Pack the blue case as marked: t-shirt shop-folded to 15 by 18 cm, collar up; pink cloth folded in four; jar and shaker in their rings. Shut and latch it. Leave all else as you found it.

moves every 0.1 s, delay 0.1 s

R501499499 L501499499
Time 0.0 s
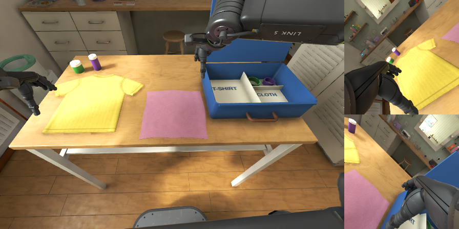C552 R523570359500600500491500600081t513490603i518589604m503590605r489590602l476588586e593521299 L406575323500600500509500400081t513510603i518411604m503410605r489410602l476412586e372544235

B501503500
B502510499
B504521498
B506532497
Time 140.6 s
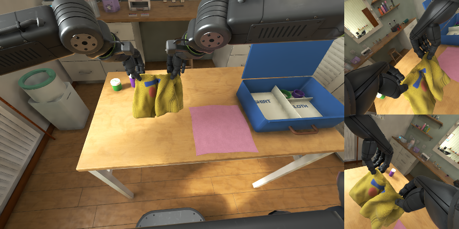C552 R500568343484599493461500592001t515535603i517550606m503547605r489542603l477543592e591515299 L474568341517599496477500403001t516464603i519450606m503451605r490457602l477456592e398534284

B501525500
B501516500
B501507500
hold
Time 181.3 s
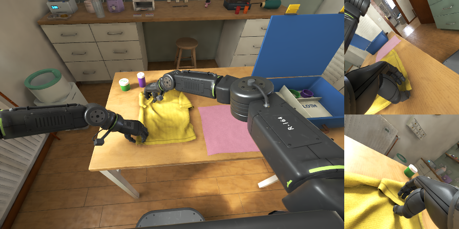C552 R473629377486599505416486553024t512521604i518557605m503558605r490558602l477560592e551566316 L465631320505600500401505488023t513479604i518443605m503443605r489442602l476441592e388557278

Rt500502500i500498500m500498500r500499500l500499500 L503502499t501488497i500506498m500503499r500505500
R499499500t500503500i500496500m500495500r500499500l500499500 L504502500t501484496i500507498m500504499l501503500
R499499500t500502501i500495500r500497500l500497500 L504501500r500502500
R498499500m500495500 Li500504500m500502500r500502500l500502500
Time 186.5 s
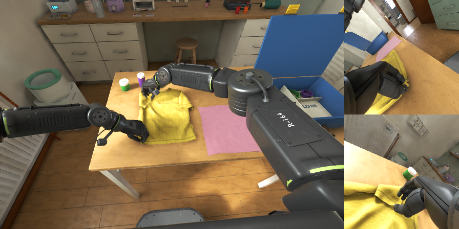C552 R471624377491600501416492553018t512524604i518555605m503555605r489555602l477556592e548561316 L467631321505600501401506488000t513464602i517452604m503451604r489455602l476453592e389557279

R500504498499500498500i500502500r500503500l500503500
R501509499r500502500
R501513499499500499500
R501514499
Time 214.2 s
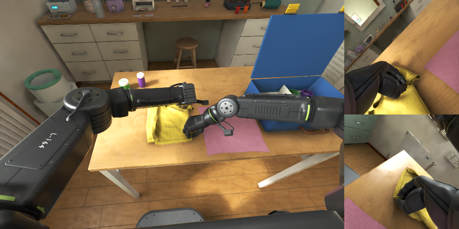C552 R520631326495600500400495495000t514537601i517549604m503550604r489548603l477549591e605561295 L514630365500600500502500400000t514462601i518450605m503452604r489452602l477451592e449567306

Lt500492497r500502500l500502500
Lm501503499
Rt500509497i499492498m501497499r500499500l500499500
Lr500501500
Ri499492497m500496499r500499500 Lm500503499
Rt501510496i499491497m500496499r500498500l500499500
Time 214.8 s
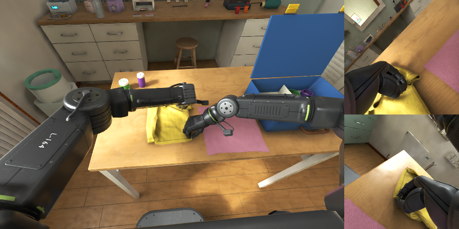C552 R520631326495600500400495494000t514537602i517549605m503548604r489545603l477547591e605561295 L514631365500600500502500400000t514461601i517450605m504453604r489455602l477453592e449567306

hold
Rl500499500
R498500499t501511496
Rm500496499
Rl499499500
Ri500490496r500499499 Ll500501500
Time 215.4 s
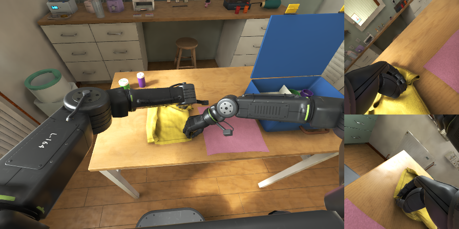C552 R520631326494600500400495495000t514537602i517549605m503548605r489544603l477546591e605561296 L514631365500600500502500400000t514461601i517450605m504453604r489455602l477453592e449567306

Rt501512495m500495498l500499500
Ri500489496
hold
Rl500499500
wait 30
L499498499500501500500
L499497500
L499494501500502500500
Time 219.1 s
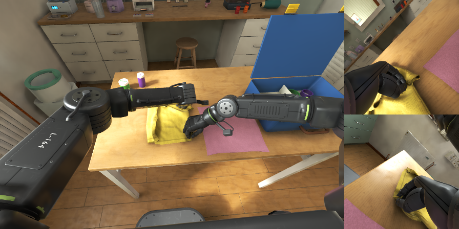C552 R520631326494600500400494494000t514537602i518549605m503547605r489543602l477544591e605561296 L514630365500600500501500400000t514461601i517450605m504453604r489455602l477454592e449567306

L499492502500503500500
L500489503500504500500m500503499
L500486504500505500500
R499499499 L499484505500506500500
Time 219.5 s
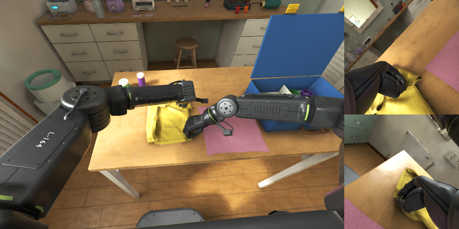C552 R520631326494600500400494494000t514537602i518549605m503547605r489543602l477544591e605561296 L514628366500600500498500400000t514461601i517450605m503453604r489455602l477454592e448566306

L499482507500507500500
R499497499 L498482507500508500500
R498496499500500499500 L498481508500509500500
R498495499 L496481508500509499500
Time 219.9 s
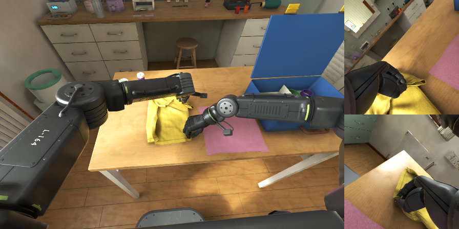C552 R520631326495600500400495494000t514537603i518549605m503547605r489543602l477544591e605560295 L514622368499600500490500401000t514461601i517450605m503453604r489455602l477454592e447564307

R497495499500500498500r500499500 L494481508500510499500
R496495499 L492482508501510499500
R496495499500500498500 L491483508501510500500
R495495499500500497500 L489484508500510500500
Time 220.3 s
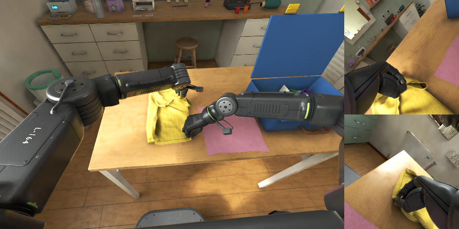C552 R519629326496600500400496494000t514537603i518549605m503547605r489542602l477544591e604559296 L512616371500600500478500402000t514461601i517450605m503453604r489455602l477454592e444561307

R494495499500500496500e493491508 L488485508500511500500e490491500
R493495498500500496500 L486488507500511500500
R492494498501500495500 L486490506500510500500
R491494498501500495500 L486494505500510500500
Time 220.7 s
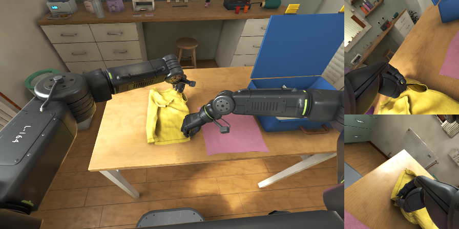C552 R518628325500600500400500495000t514537603i518549605m503547605r489542602l477544591e603557298 L508612374499600500466500406000t514461601i517450605m503453604r489455602l477454592e441558307

R491495498501500494500 L487497504499510500500
R493497498 L491499502
hold
L498499499500501500500
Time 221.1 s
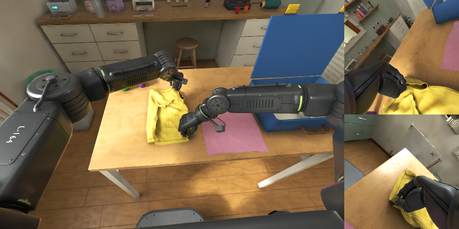C552 R516627325506600501400506495000t514537603i518549605m503547605r489542602l477544591e600555301 L505611376499600499457499410000t514461601i517450605m503453604r489455602l477454592e438558307

L499499499
hold
hold
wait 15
R496498499500500498500 L494500500500504500500
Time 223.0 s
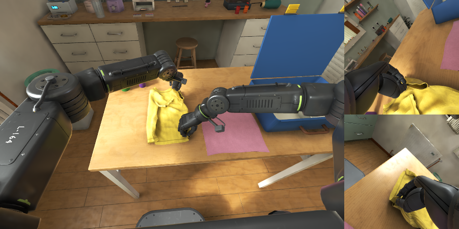C552 R515627325506600501400506495000t514537603i518549605m503547605r489542602l477544591e599555301 L505611376499600499457499410000t514461601i517450605m503453604r489455602l477454592e437558307

R492497499500500495500 L489500501499507501500
R489497498500500493500 L485500502499509501500
R487497498501500493500 L483500501499510501500
R488497498501500493500 L483501501498510501500
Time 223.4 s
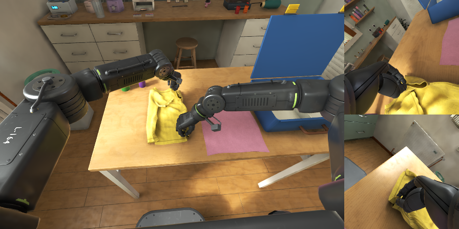C552 R513626325512599500401512495000t514537603i518549605m503547605r489542602l477544591e596553303 L501611376498600498450498413000t514461601i517450605m503453604r489455602l477454592e436558306

R488498498501500493500 L483502500498510501500m500503499
R488499498500500492500 L483502500498510500500
R488499498500500493500 L483503499498510500500i500509498
R489500497500500493500 L482505499498509500500t501491497r500501500
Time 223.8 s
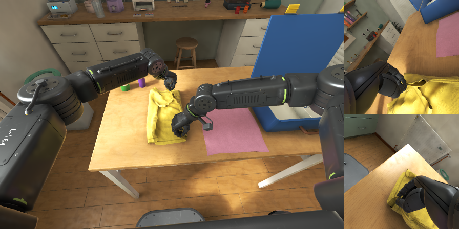C552 R510626325520598501402520495000t514537603i518549605m503547605r489542602l477544591e591551307 L496612377497600496440495420000t514461601i517450605m503454604r489455602l477454592e432559306

R489501498501500494500 L483508499497508501500i500509497
R491502498501500494500 L483511499497508501500t501490496i500509497m500504499r500502500l500501500
R491502498501500495500 L483514499497508501500i500510496l500502500
R492502498500500495500 L483516498497507501500t500490495
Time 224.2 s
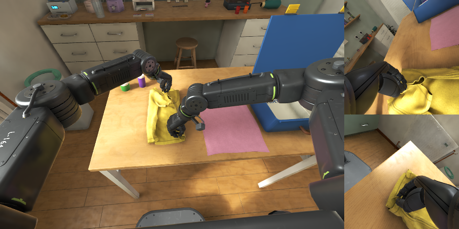C552 R507626324527596502404527495000t514537603i518549605m503547605r489542602l477544591e585550310 L490615377496600493432492427000t514461602i518451605m503455605r489457602l477455592e430562305

R493502498500500496500e485497506 L484518498497507501500
R494503499500500497500 L486518498497506501500t500489495e503507499
R496503499500500497500 L489517498498505501500e504508499
R496503499 L491515498499504501500e505507500
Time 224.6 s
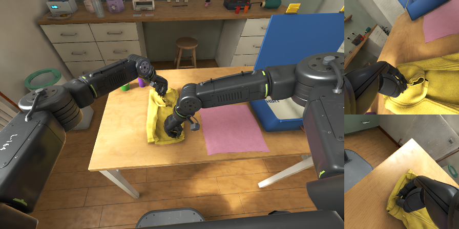C552 R505627324531595502405531495000t514537603i518549605m503547605r489542602l477544591e580549312 L485621376494599490427489433000t514461602i518451605m503455605r489457602l477456592e430565304

R497503498500500498500 L493514498499503502500e506507500
R498503498 L495512498499502502500
R498503498501500499500 L497509498499502501500
R499503499 L497507499499501501500
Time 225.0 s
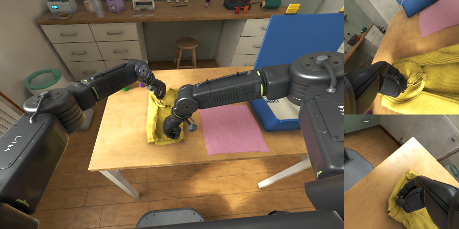C552 R504628324533594502406533495000t514537603i518549605m503547605r489542602l477544591e578549313 L483626376492599489425487435000t514461602i518451605m503455605r489457602l477456592e431567304

L498504499
R500502499 L499502499
hold
R500500499
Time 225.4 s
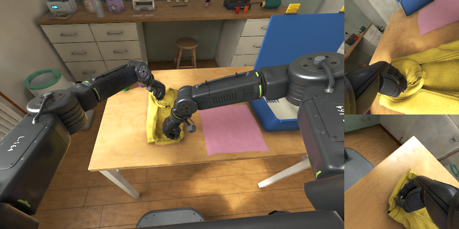C552 R504629324534594502406534495000t514537603i518549605m503547605r489542602l477544591e577549313 L482628376491599488424486436000t514461602i518451605m503455605r489457602l477456592e432568304

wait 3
L500499498
R501499499
L500499498
hold
hold
R499498499 L500497498
R499497499 L500496498
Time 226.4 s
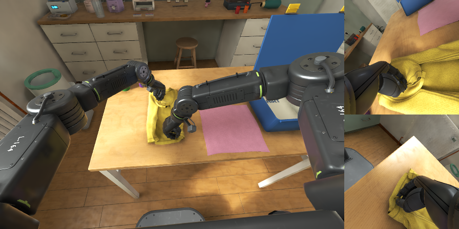C552 R504629324534594502406534495000t514537603i518549605m503547605r489542602l477544591e577549313 L482628376491599488424486436000t514461602i518451605m503455605r489457602l477456592e431568304

R498496498 L499494498
R497496498 L497494498
R495496498 L495494498
R493497498 L494496498
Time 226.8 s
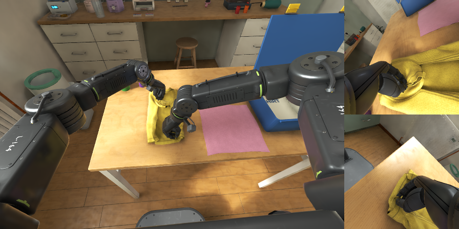C552 R503628324534594502406534495000t514537603i518549605m503547605r489542602l477544591e577549313 L482626376491599488424486436000t514461602i518451605m503455605r489457602l477456592e431567304

R492499498 L494498497
R492500498 L494500497
R493502498 L495501497
R494502498 L496502498
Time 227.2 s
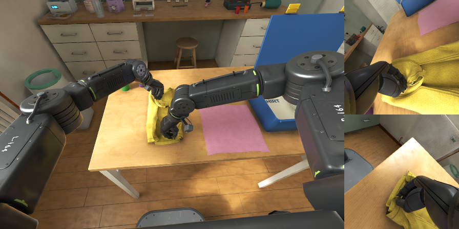C552 R501627323534594502406534495000t514537603i518549605m503547605r489542602l477544591e575549314 L480626375491599488425486436000t514461602i518451605m503455605r489457602l477456592e429567303

R496503498 L497503498
R498503499 L498503498
L499502498
hold
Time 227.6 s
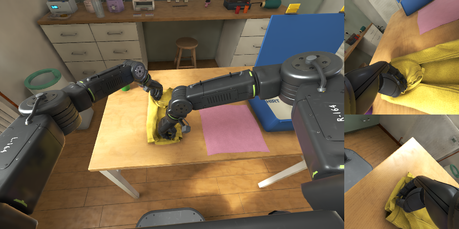C552 R499629323534594502406534495000t514537603i518549605m503547605r489542602l477544591e573549314 L479627375491599488425486436000t514461602i518451605m503455605r489457602l477456592e428568303

L500500499
hold
hold
hold
R499499498500500502500t501511496i499490497r500501500 L500499498499501501500t500491496i499509497
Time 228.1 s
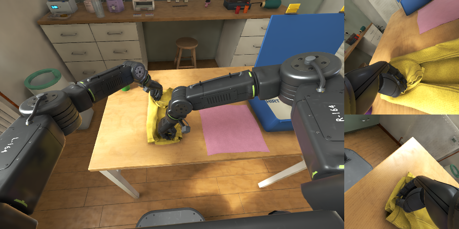C552 R499629323534594502406534495000t514537603i518549605m503547605r489542602l477544591e573550314 L479627375491599488425486436000t514461602i518451605m503455605r489457602l477456592e428568303

R498498498500500505500t500504499i500494498m501499499r500504501l500503500 L499498498498501502500t499498499i499505498m501500499r500497500l500497500
R498498498499500508500t499496501i500499499m501502500r500507501l499506500 L499498498498500503500t498506502i499501500m501497501r500494500l499494500
R498498498499500509500t499492501i500501499m500503500r500507500l500507500 L499498498497500504500t498510502i499499500m500495501r500492500l500492500
R498498498499500509500t499490501i500503500m500504500r500506500l499507500 L499498498497500504500t499511502i500497500m500494500
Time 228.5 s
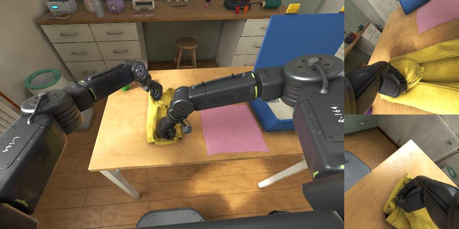C552 R499628323528596502404528495001t513534603i518548605m504548605r489547602l477548591e575550314 L479627375489598486425483437000t513464603i518452605m504453605r489453602l476452592e429567303

R498498498500500509500t499493501l500504500 L499498498497500504500t499506501m500497500
R498498499500500509500t500495500i500503500m500503500r500504500l500504500 L499498497498500503500t500504500i500497500m500497500r500497500l500497500
R498498498500500509500t500498500i500502500 L499498497498500503500t500502500
R498499498500500507500 L498498497
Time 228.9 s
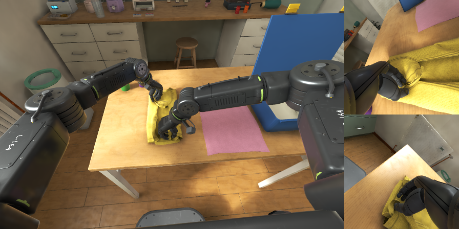C552 R498628323518598501402518495014t513526604i518552605m503552605r489553602l477554591e579553312 L478627375485597483425478437012t512473604i518448605m503448605r489448602l477447592e431566304

R499499498500500506500 L497499497
R500499499500500506500 L495499495
R500498499500500508500 L493499493
R498498499499500510500 L491498491
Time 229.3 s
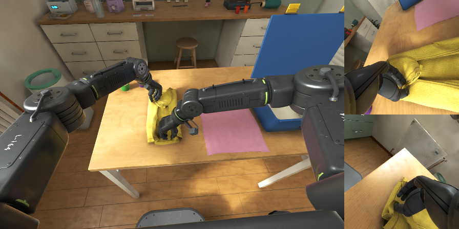C552 R497628323510599501401510494015t513525604i518553605m503553605r489554602l477555591e582555311 L477626374484597482426476438014t512474604i518448605m503448605r489447602l477446592e431566304

R497498499499500512500 L490496490
R492498498499500512500e506509496 L491492491
R489498498500501510500e502508498 L492489493
R486491498500501507500e497503501 L493486495
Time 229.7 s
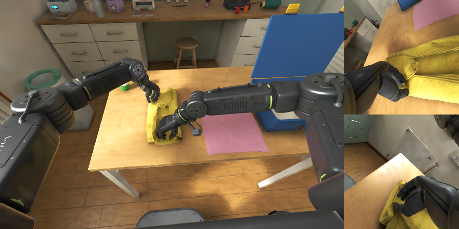C552 R495627322497600500400497494015t513525604i518553605m503553605r489554602l477555591e586558309 L474625371484597482426476438014t512474604i518448605m503448605r489447602l477446592e426566303

R486484498i500501500m500501500l500501500e494498503 L495485495t500501500i500499500m500499500r500499500l500499500
R490482498499504502500e495492503 L495485494501498499500
R495484497499509501500t500499500i500502500m500502500r500501500l500501500 L494487493502497497500t500502500i500498500m500498500r500498500l500498500
R499487497499512500500i500501500l500501500 L494489492503496496500
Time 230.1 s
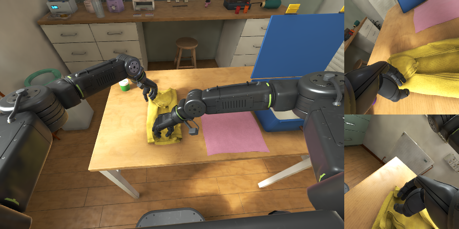C552 R491623322493600499400493497016t513525604i518554605m503554605r489554602l477556591e586557309 L472621370485597483426477437015t512474604i518447605m503447605r489446602l477445592e422563302

R501489498499514500500t500498500i500502500m500502500r500502500l500502500 L493489492503496495500t500502500i500498500m500498500r500498500l500498500
R502490498498514501500i500501500 L493490491503496495500
R503491498498514501500t500498500i500501500r500502500 L493490490503496495500t500502500m500498500l500498500
R505492497498514501500i500501500m500501500 L493491489503496495500i500499500m500499500r500499500
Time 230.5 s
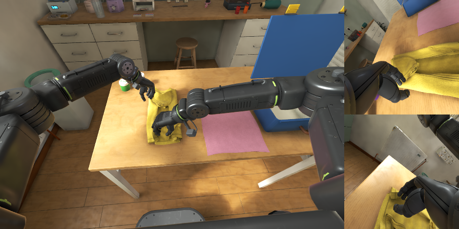C552 R491620322492600499401492513020t512523604i518555605m503556605r489556602l477558591e587554309 L470617367490599486428483433019t512477604i518445605m503445605r489444602l476443592e415562299

R506493496499514500500t500498500i500502500m500501500r500502500l500501500 L494491488503495495500i500498500m500499500r500498500l500498500e480495490
R509495496499515500500m500501500 L493492488503495495500m500499500e480495489
R511495497499515500500m500502500l500502500 L493492487504495495500t500502500m500498500e480498488
R514496497498514501500 L493493487504496495500r500499500e480501486
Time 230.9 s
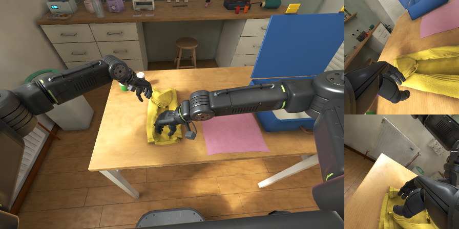C552 R494617321492600498405492530023t512521604i518557605m503557605r489558602l477559591e590555307 L468614364497599490431490428022t512478604i518443605m503443605r489442602l476441592e408561295

R516497496498513501500t500499500i500501500r500501500 L493494486503496495500i500499500r500499500l500499500e481501486
R516498496498512500500 L494496487503497495500
R516498497499511500500 L495497488502497496500
R513499498499508500500 L496498491502498497500
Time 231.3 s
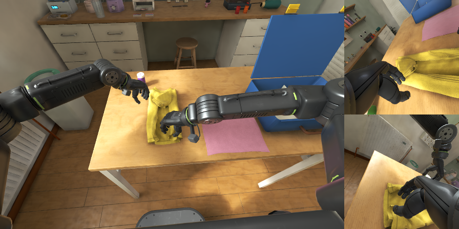C552 R499616320491600498411493544025t512521604i518558605m503558605r489559602l477560591e596557304 L466613360503600494434497425025t512479604i518442605m503442605r489441602l476440592e401561291

R509499498499505500500 L497498493501498498500
hold
R502500499500501500500
hold
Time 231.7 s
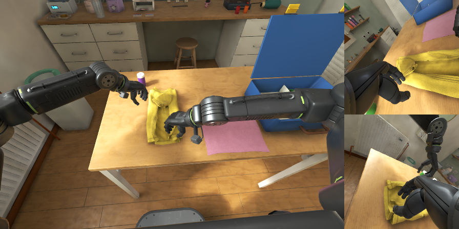C552 R502616320490599497413493550025t512521604i518558605m503558605r489559602l477560591e599558301 L465612358505600496436500423025t512479604i518442605m503442605r489441602l476440592e398561288

hold
hold
R501499499500501500500t500499500l500501500 L500500497m500499500l500499500
Ri500501500m500501500r500501500 L501500495500499500500t500501500i500499500r500499500
R502499499500503500500 L502499491500498499500
